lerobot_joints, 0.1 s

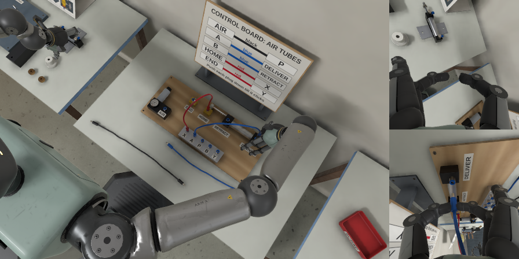R joints 84 42 -109 46 -65 39 -81, 626 -372 119, 0 46 -89, -100 1 0, 6, tips 0 -13 128, 23 78 145, 0 11 130, -23 87 141. L joints 77 87 -81 130 -74 -36 -75, 476 465 242, 50 28 -82, 83 -44 36, 17, tips 0 18 129, 23 -95 135, 0 -16 131, -23 -95 135. Torso joints 878. Base. Camera 229 -357 1182, 24 19 -95, 59 -81 -1
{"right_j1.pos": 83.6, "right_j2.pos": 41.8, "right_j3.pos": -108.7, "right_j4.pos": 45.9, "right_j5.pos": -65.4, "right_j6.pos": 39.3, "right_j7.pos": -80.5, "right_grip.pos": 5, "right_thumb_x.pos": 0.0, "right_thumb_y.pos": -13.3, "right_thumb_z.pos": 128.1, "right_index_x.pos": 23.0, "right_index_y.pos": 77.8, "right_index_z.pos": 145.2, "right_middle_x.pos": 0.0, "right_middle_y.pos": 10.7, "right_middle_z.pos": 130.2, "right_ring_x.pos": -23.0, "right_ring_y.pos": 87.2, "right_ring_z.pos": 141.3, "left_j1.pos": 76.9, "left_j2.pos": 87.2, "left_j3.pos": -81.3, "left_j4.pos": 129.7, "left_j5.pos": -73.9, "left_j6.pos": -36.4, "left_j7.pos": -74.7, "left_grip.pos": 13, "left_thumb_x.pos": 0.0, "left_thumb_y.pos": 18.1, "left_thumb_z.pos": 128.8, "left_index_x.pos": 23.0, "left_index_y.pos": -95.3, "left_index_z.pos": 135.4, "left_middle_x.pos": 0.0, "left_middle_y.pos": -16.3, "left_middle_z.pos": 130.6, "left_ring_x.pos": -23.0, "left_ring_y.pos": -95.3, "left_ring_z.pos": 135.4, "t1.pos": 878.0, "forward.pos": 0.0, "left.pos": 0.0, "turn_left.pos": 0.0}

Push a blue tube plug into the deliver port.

{"right_j1.pos": 82.6, "right_j2.pos": 41.0, "right_j3.pos": -109.1, "right_j4.pos": 44.6, "right_j5.pos": -64.3, "right_j6.pos": 39.7, "right_j7.pos": -80.8, "right_grip.pos": 0, "right_thumb_x.pos": 0.0, "right_thumb_y.pos": 0.0, "right_thumb_z.pos": 119.8, "right_index_x.pos": 23.0, "right_index_y.pos": 77.6, "right_index_z.pos": 145.3, "right_middle_x.pos": 0.0, "right_middle_y.pos": -11.3, "right_middle_z.pos": 115.0, "right_ring_x.pos": -23.0, "right_ring_y.pos": 88.9, "right_ring_z.pos": 140.4, "left_j1.pos": 76.9, "left_j2.pos": 87.2, "left_j3.pos": -81.3, "left_j4.pos": 129.7, "left_j5.pos": -73.9, "left_j6.pos": -36.4, "left_j7.pos": -74.7, "left_grip.pos": 13, "left_thumb_x.pos": 0.0, "left_thumb_y.pos": 17.9, "left_thumb_z.pos": 128.4, "left_index_x.pos": 23.0, "left_index_y.pos": -99.3, "left_index_z.pos": 131.7, "left_middle_x.pos": 0.0, "left_middle_y.pos": -16.1, "left_middle_z.pos": 130.7, "left_ring_x.pos": -23.0, "left_ring_y.pos": -99.4, "left_ring_z.pos": 131.7, "t1.pos": 878.0, "forward.pos": 0.0, "left.pos": 0.0, "turn_left.pos": 0.0}
